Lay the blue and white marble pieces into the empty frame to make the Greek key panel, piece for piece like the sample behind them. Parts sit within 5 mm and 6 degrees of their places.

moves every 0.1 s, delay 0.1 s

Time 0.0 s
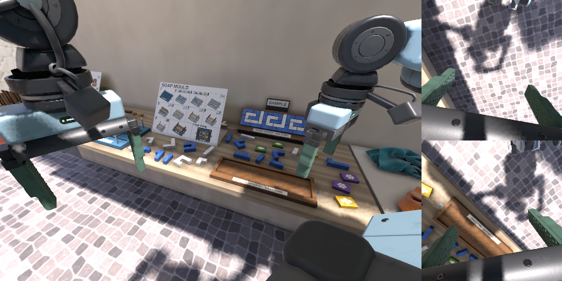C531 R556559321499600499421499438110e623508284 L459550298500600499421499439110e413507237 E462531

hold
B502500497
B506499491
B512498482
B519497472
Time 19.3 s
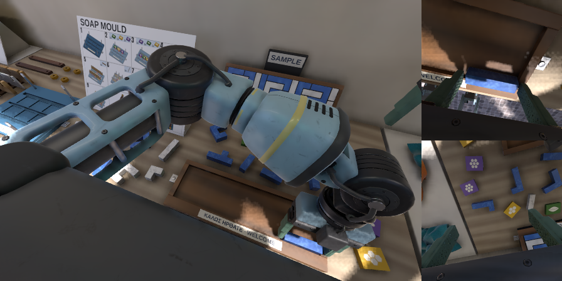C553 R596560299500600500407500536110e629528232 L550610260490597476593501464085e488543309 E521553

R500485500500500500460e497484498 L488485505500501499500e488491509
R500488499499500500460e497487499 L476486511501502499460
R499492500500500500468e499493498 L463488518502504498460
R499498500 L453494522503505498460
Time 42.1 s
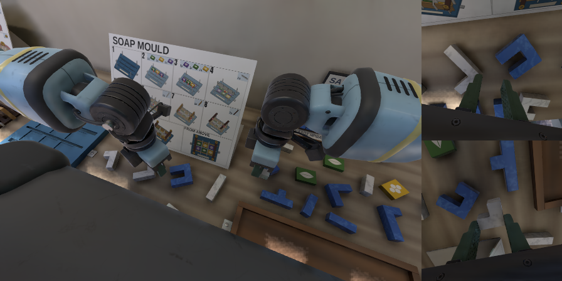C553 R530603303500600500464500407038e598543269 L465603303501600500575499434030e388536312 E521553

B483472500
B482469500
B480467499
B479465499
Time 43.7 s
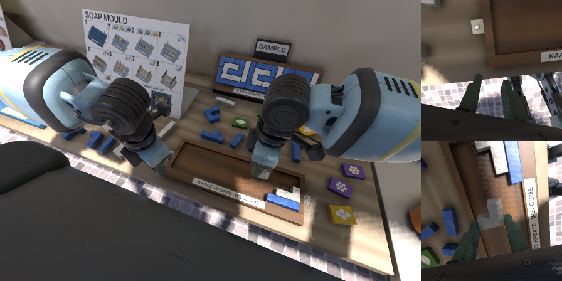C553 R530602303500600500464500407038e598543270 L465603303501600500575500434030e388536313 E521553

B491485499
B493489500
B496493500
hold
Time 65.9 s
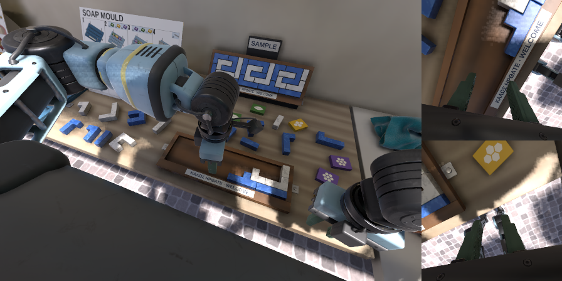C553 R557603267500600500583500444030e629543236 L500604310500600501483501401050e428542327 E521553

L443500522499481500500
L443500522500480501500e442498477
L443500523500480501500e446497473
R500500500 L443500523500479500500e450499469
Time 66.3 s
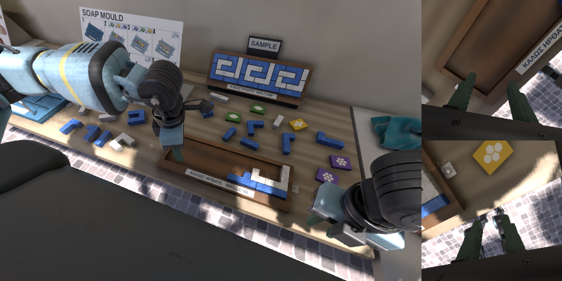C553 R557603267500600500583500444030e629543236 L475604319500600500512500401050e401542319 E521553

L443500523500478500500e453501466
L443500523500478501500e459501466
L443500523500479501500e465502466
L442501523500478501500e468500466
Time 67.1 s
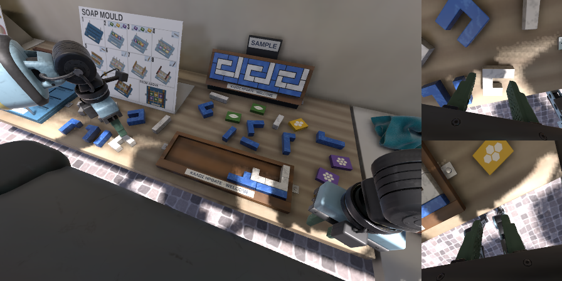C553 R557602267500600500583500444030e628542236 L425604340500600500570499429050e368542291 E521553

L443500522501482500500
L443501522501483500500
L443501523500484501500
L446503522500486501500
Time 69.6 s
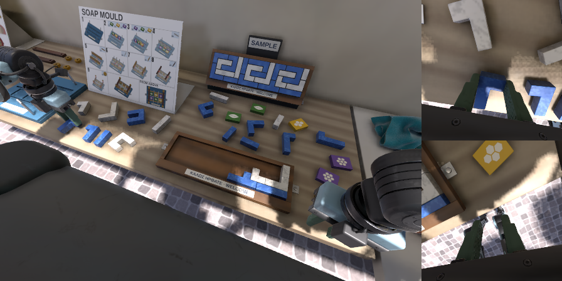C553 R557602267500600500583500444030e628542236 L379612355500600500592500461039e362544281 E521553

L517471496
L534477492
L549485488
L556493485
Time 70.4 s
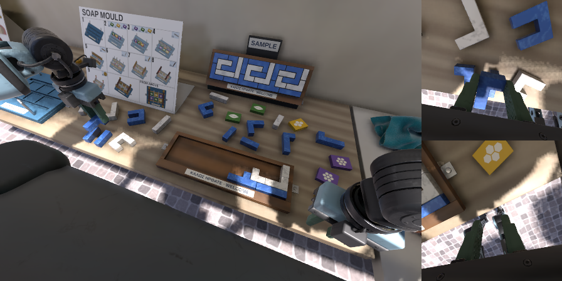C553 R557603267500600500583500444030e628543237 L415601346499600500592501461039e365543286 E521553

L559500485
L560500485
L560499485e529497534
L560500485e532495534
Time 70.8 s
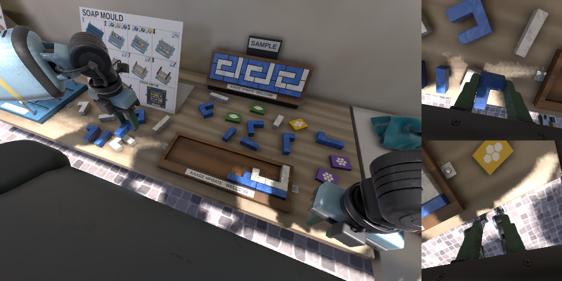C553 R557603267500600500583500444030e628543237 L441601339500600500592500462039e373542297 E521553

L559499485
L559499485
L559500485
L559500485499499499500e550498529
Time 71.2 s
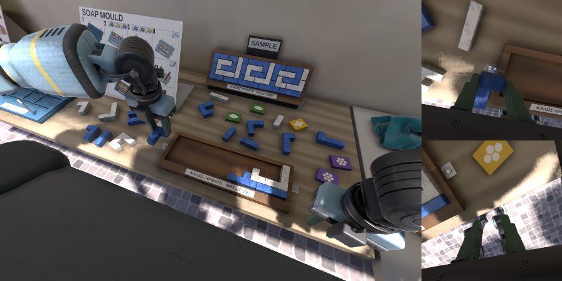C553 R557603267500600500583500444030e628543237 L467600332499600500592501462039e389541312 E521553

L560500485e554497526
L559500485e556498522
L559500485e557499517
L558499485
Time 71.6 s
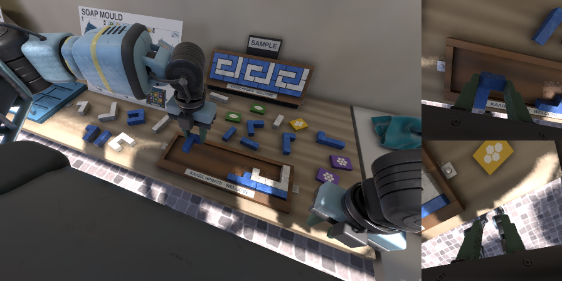C553 R557602267500600500583500444030e628542236 L492600325500600500593500463039e412540323 E521553

L559499485
L559502484500500500500
L557501486
L551505487
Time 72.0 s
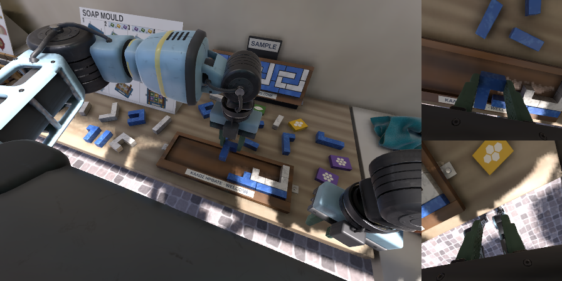C553 R557603267500600500583500444030e628543237 L518601318500600500593500463039e438541327 E521553

L541508489
L525510494
L510511498
L502508500
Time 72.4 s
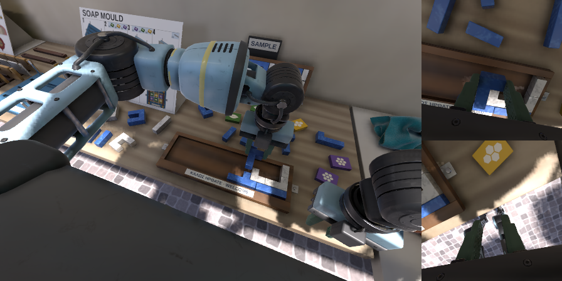C553 R557603267500600500583500444030e628543237 L533605314500600500593500463039e456544325 E521553

hold
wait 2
L500501500500499500500
L500502501500498500500e502497500
L500504501
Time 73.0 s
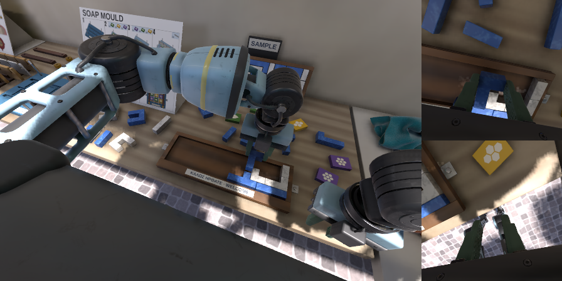C553 R557603267500600500583500444030e628543237 L533606314500600500593500463039e457545325 E521553

L500504500
L500505499
L500506499
L500506498
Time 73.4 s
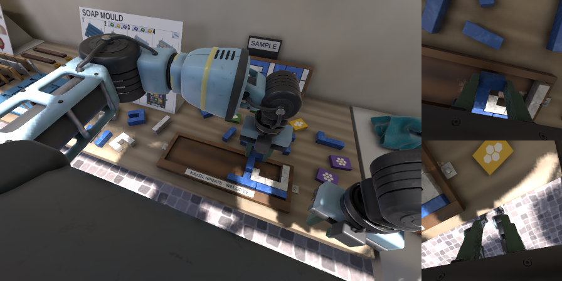C553 R557603267500600500583500444030e628543237 L533608314500600500593500464039e457545325 E521553

L500505499
L500505500
L500505500
L500505500
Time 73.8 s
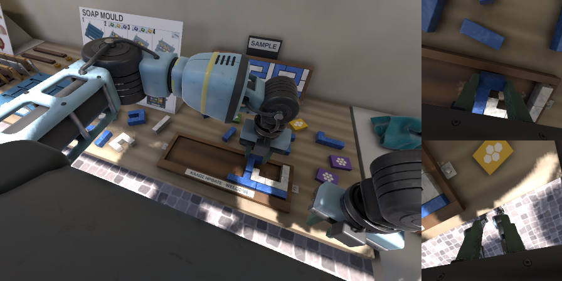C553 R557603267500600500583500444030e628543237 L533611314500600500593500464039e457546325 E521553

L500504500
L500503500
hold
hold
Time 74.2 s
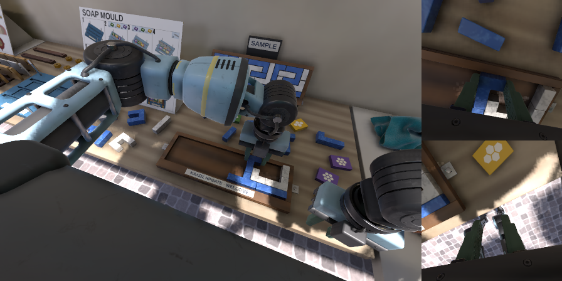C553 R557603267500600500583500444030e628543236 L533612314500600500593500464039e457547325 E521553

L500500500500500500510
L500500500500500500507
L500499500
L499493500
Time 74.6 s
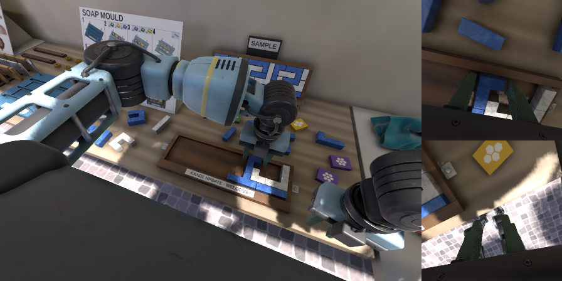C553 R557603267500600500583500444030e628543237 L533612314500600500593500464046e457547325 E521553

L498485501500501500500
L488482506500503500500
L475483513500505500484
L460489521500508500500
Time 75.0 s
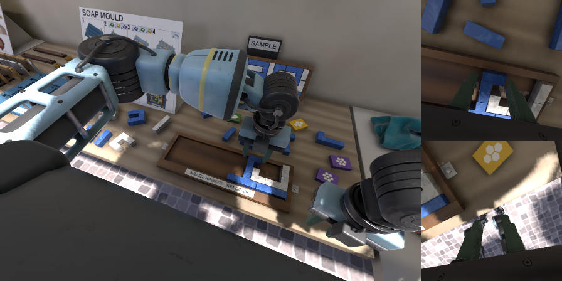C553 R557603267500600500583500444030e628543237 L531607315500600500593500462046e455544325 E521553

L450494526500511500500
L445497529500514500500
L445499529500515500500
L446500528500516501500e449496494
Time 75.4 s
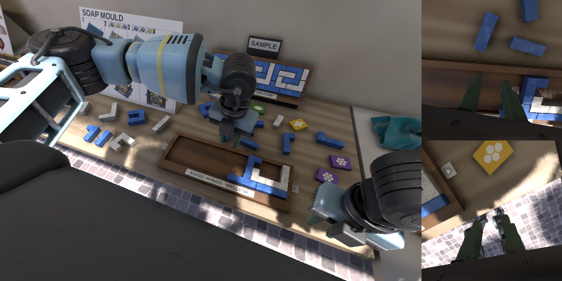C553 R557603267500600500583500444030e629543236 L511604326500600500586500448030e434543327 E521553

L445500528500518501500
L445500529500518500500
L446500528500518500500
L445500529500519501500
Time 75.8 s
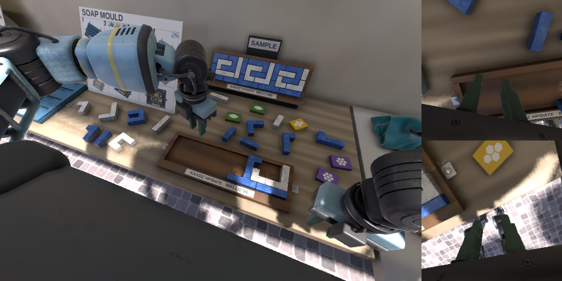C553 R557603267500600500583500444030e628543236 L488604338501600500570499428030e412542323 E521553

L446501529500519501500
L445501529500518501500e466498482
L445500529501517500500e471497483
L446500528501515500500e474499483
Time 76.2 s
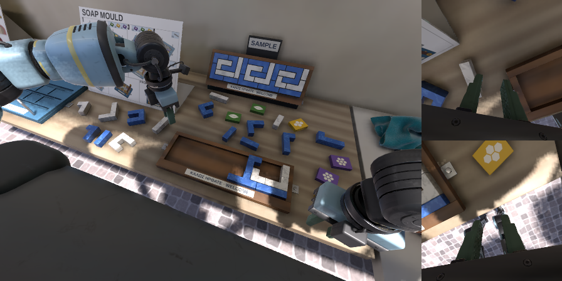C553 R557603267500600500583500444030e628543236 L464604351500600499548500412030e395542316 E521553

L446502528500514500500e480501486
L450503526500512501500
L456504522500510501500
L469503516500506500500
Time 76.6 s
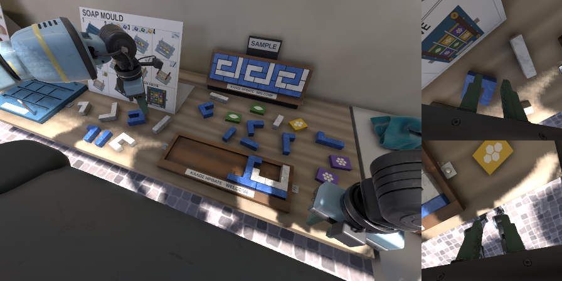C553 R557603267500600500583500444030e629543237 L441605363500600500529500404030e386542310 E521553

L482502510501503500500
L491502505
hold
hold
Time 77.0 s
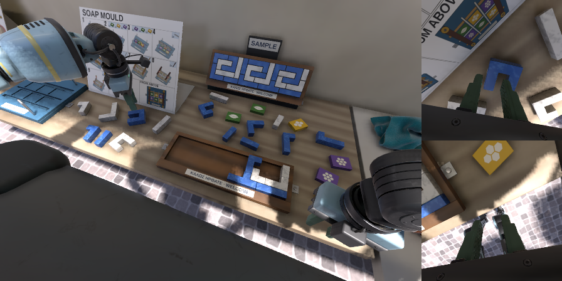C553 R557603267500600500583500444030e628543237 L432606368500600500523500403030e383543308 E521553

hold
L499504499500501500500
L498509499
L497514498
L497516498499500501500
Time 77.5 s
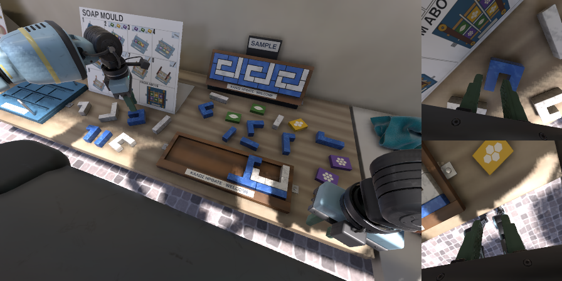C553 R557603267500600500583500444030e628543237 L431608368500600500522500402030e383544308 E521553

L499514499
L500511500500501500480
L500506500
hold
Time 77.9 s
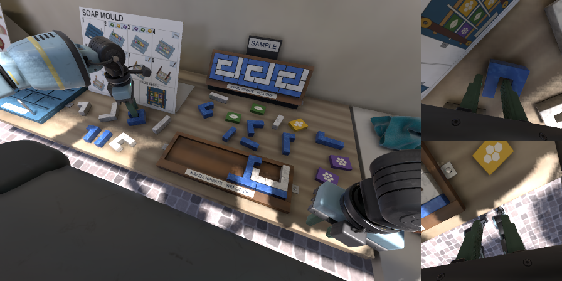C553 R557603267500600500583500444030e628543237 L431614368500600500521500402024e383546308 E521553

hold
L500499500
L500492500
L501483500
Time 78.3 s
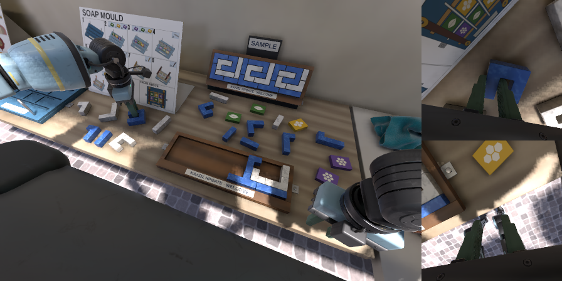C553 R557603267500600500583500444030e628543236 L430614368499600500521500402019e383546308 E521553

L506475498
L513471494500502500500
L527476487500503500500e505490504
L541484480500505500500e511492509
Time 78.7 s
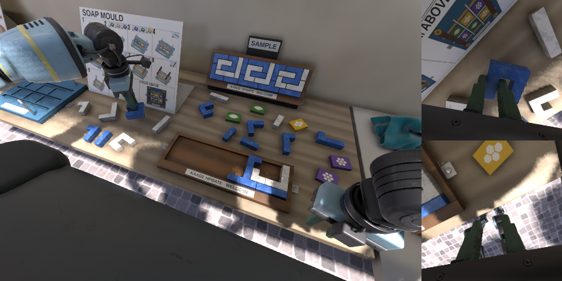C553 R557603267500600500583500444030e628543237 L434603366500600500519500402019e383543308 E521553

L550492475499506500500e515495512
L553497473499507500500e520498515
L554498473500508500500e523499516
L554499474500508499500e527499517
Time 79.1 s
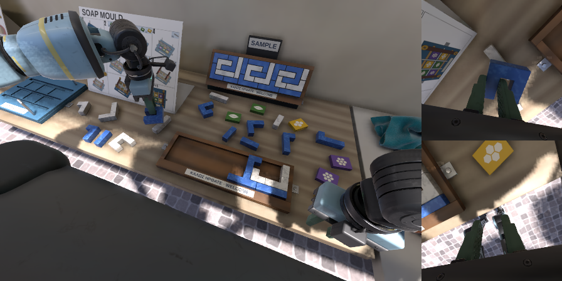C553 R557603267500600500583500444030e628543237 L456600355499600500510500401019e389541312 E521553

L554500473499508499500e531499518
L553499474499509500500e536499518
L553500474500510500500e539499517
L554499474500510499500e540498515
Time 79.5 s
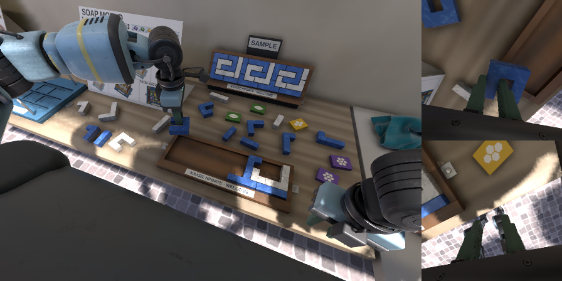C553 R557603267500600500583500444030e628543237 L479600343499600500497500400019e403540320 E521553

L554501473500509499500e545500514
L553499474500509500500e546500511
L553499473500509500500e551500509
L554500473500509500500e552500506
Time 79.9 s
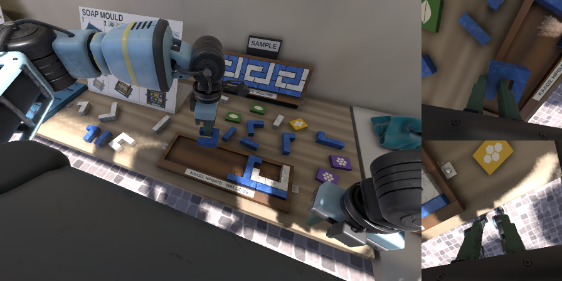C553 R557603267500600500583500444030e628543237 L499600333499600500485500401019e422540326 E521553

L554500474500508500500e552501502
L555498474500508499500e553500498
L554501473499508499500e553501494
L552503473499507500500
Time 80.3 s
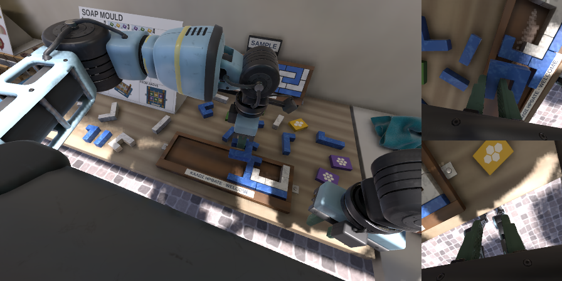C553 R557602267500600500583500444030e628542236 L525600319499600500471500404019e445540327 E521553

L546504477500505499500
L536508482500504499500
L522510489
L509511496
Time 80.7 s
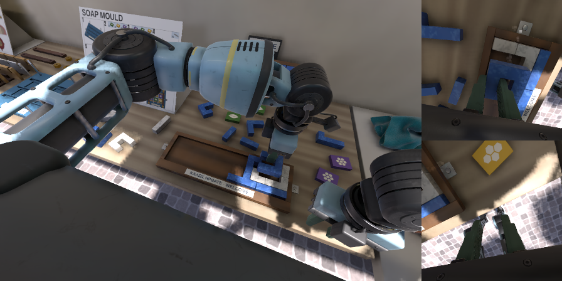C553 R557603267500600500583500444030e628543237 L543603310500600499463499407019e465542322 E521553

L502507499
L500502500500500500500
hold
hold
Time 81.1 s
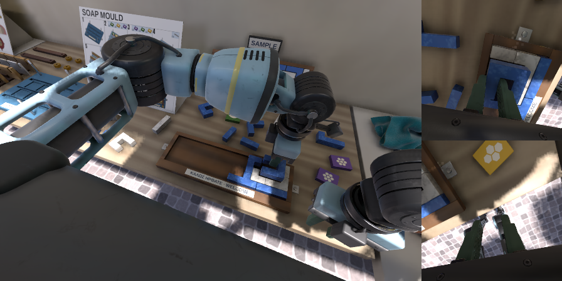C553 R557603267500600500583500444030e628543236 L545606310500600500464500407019e468544321 E521553

hold
L499499502
L499501502
L500503501
L500505500
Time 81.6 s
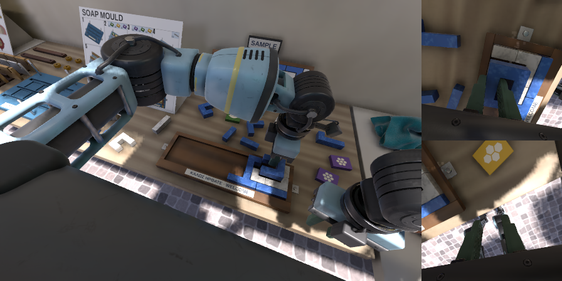C553 R557603267500600500583500444030e628543236 L544606310500600500464499407019e468544321 E521553

L500505500
L500506499
L500506499
L500505499
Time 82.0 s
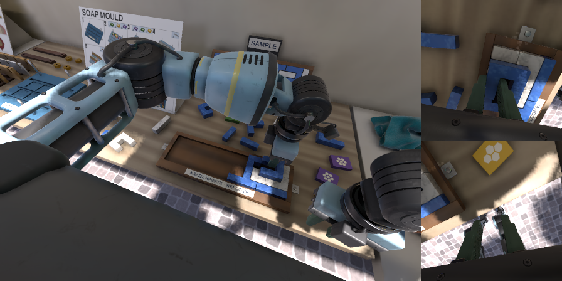C553 R557603267500600500583500444030e628543236 L544608310500600499464499407019e468545321 E521553

L500505499
L500505499
L500505500
L500505500
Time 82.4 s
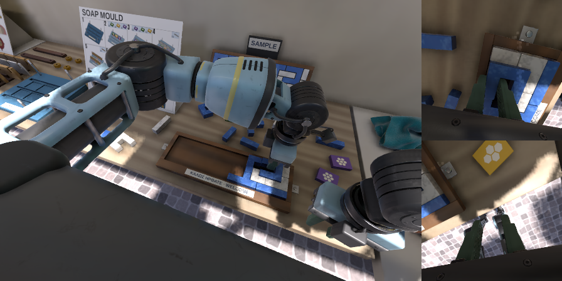C553 R557603267500600500583500444030e628543236 L544611310500600500464500407019e468546321 E521553

hold
L500501500
hold
hold
L500501500500500500510
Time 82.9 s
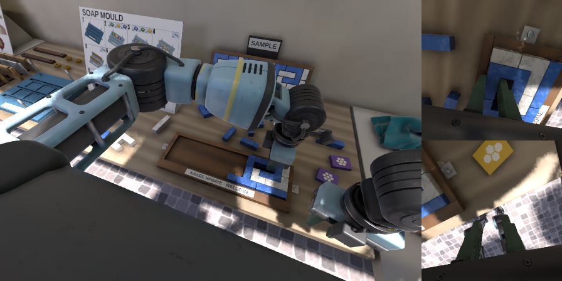C553 R557603267500600500583500444030e628543237 L544612310500600500464500407019e468547321 E521553

L500501500500500500507
hold
hold
L499497500
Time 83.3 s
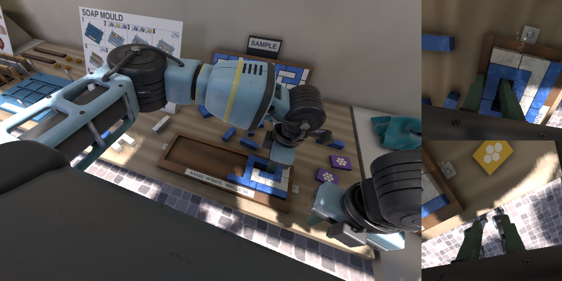C553 R557603267500600500583500444030e628543236 L544612310500600500464500407026e468547321 E521553

L499490500
L495484502
L482483506500499500500
R500500504 L467486512500497500504
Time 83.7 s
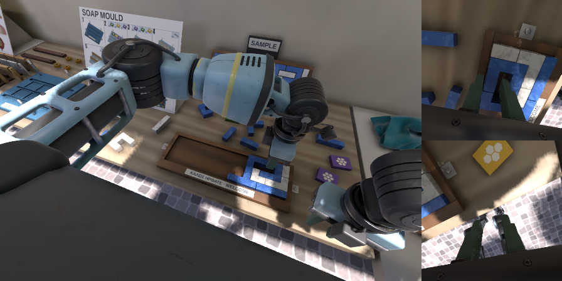C553 R557603267500600500583500444030e628543237 L542608310500600500464500407026e467545322 E521553

R500500512 L454491517500496500500
R500500525 L446495520500495500500
R500501542 L444498520500494500500
R500501555 L443499520500493500500e443495503
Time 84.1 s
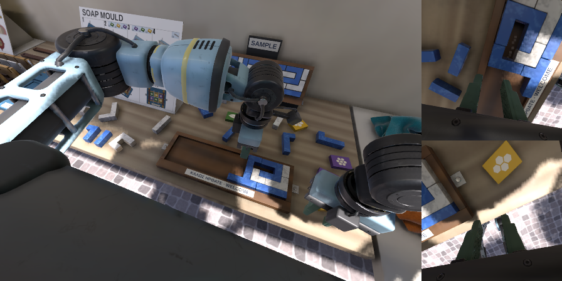C553 R558603275500600500583500444030e627543239 L522604318500600500470500405030e448543327 E521553

R500501561e481499528 L443500520500493501500e443495499
R501501562e478498528 L443500520500493501500e445498495
R501500563e475499529 L443500521500493500500e444499490
R500501561e473502529 L444501520499492500500e447500486
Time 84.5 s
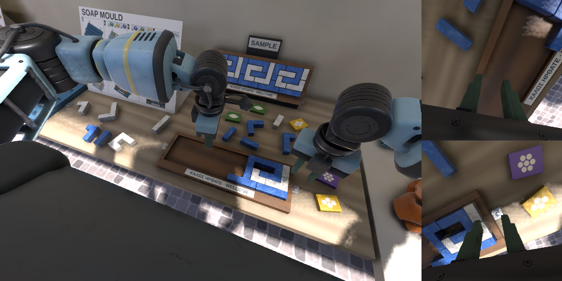C553 R558603301500600500583500444030e619542251 L497604327500600500480500402030e423541326 E521553

R500501563e469502530 L443500520500492501500e449500482
R501502562e465502530 L444500520500492501500e453500480
R500502558500500500500e463502528 L448500518500492500500e458500478
R500502555e459503527 L450500518500493500500
